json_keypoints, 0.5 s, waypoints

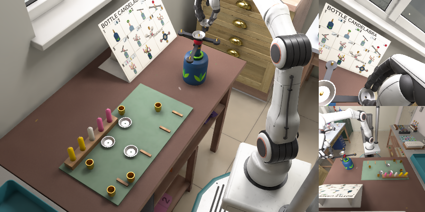R 479 -460 1036, -1 4 -100, 90 -43 -2, 28, tips 21 40 177, 34 86 178, 9 92 179, -14 61 79, -31 60 72. Camera 188 834 1934, 24 -62 -75, -93 -37 1
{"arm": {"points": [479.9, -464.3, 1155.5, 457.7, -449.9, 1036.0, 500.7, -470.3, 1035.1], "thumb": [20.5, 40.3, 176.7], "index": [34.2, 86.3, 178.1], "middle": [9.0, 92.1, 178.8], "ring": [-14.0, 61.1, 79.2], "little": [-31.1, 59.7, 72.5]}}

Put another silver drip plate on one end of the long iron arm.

{"arm": {"points": [479.4, -464.4, 1142.7, 463.9, -453.3, 1023.1, 493.7, -467.4, 1022.5], "thumb": [22.6, 54.4, 173.1], "index": [33.0, 80.6, 176.2], "middle": [8.7, 83.4, 175.8], "ring": [-14.2, 61.5, 78.8], "little": [-30.5, 59.6, 72.6]}}
